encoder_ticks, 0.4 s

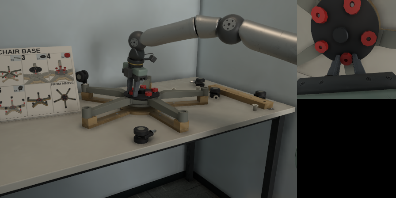R joints 4 69 26 38 -29 67 -63, 799 38 85, 17 -4 -99, -95 24 -17, 29. Torso joints 459. Camera 75 974 427, 54 -79 -30, -82 -57 1
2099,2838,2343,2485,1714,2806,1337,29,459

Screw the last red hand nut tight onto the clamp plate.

2072,2823,2252,2495,1803,2790,1877,0,459
